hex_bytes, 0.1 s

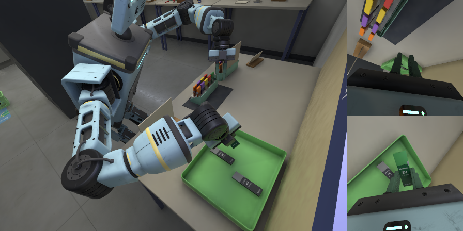R 131 476 328, 42 84 35, 79 -53 33, 28. L 165 436 640, -7 87 -49, 99 1 -11, 18. Base. Camera 582, -10 72 69, 99 13 0

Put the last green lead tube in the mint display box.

87D8E387B6D781C8B1CBF74086E84C7C17006FCD5C800800800
